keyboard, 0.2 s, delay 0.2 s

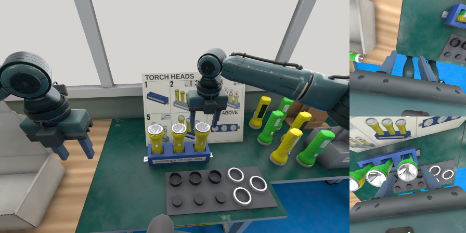R 96 370 402, 0 100 0, 100 0 8, 64. L -240 329 249, 0 100 0, 100 0 6, 52. Base. Head -4 40. Camera 550, 0 64 77, 100 0 0

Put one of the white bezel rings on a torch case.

R> d33 r3 s25
